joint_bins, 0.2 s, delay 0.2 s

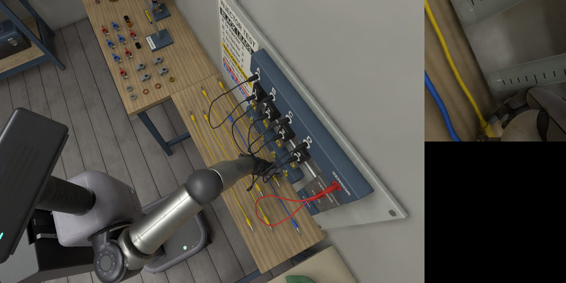R joints 108 -10 7 75 82 27 -85, 612 -102 813, 1 -34 -94, 100 -2 2, 9, tips 12 24 104, 13 55 105, 5 36 62, -8 31 53. Torso joints 777. Base. Camera 342 -255 1819, 10 38 -92, 89 -44 -8

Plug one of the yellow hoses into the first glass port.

128 128 128 128 128 128 128 0 128 132 128 128 125 128 128 128 128 128 128 128 128 128 128 128
